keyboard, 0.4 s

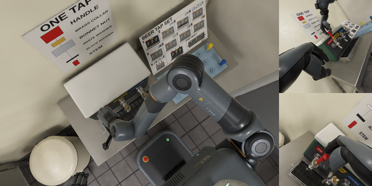R -151 1050 81, 0 100 -1, -69 1 72, 16, tips 16 30 123, 25 63 124, 6 62 124, -13 42 57. L -259 1130 -201, 6 84 53, -6 54 -84, 22, tips 17 -27 123, 25 -66 124, 6 -66 125, -14 -66 121. Base. Camera 2107, 0 98 19, 100 0 0

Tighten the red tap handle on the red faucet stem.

R> d2 f1 w1 e48 x15 thumb 0 -2 1 L> w1
